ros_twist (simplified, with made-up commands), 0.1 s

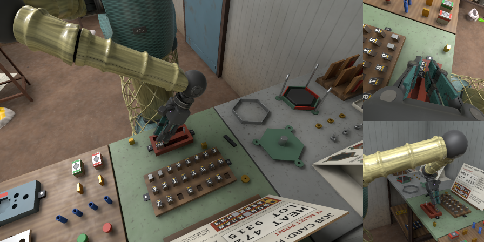R 635 4 944, 10 -55 -83, -98 -17 0, 19. Base. Camera 1083 15 1529, -64 9 -76, 22 97 -6

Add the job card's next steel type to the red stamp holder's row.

twist: {linear: {x: -0.002, y: -0.002, z: -0.031}, angular: {x: 0.00, y: 0.00, z: 0.00}}
gripper: {position: 0.008}
cmd_vel: {linear: {x: 0.000, y: 0.000}, angular: {z: 0.00}}
